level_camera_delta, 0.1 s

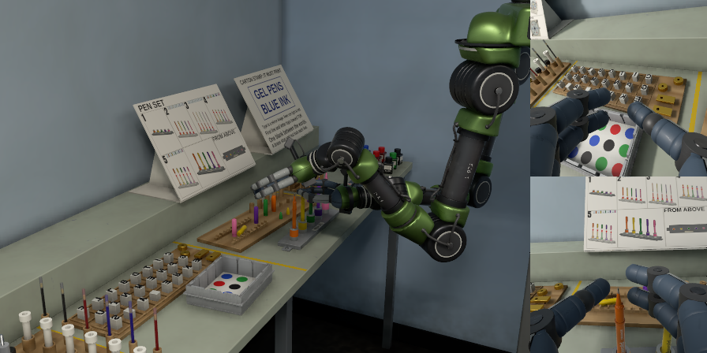R 105 532 1569, -89 -1 45, 45 -6 89, 14, tips 0 -16 145, 12 15 147, -12 15 146. L -15 476 1400, -90 42 -10, 5 34 94, 15, tips 0 17 146, 12 -16 146, -12 -16 147. Base. Camera 1545, 0 30 95, 100 0 0

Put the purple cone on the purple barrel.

R520456490500500500501t500500500i500500500m500500500 L500500500500500500501t500500500i500500501m500500500 B500500500
